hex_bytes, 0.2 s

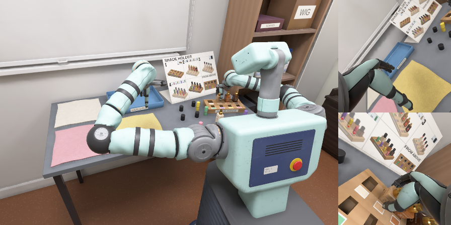R 352 640 1135, 0 100 -1, -10 1 100, 42, tips 12 12 105, 18 66 106, 3 67 106. L -93 476 794, 0 100 0, 25 0 -97, 81, tips 13 10 103, 18 -89 104, 3 -89 105. Base. Camera 707, 2 56 83, 100 -4 0

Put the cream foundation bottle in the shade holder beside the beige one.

80080080080080080066C800800800800800800800800800800800800800800800000800800800800800800800800800800800800
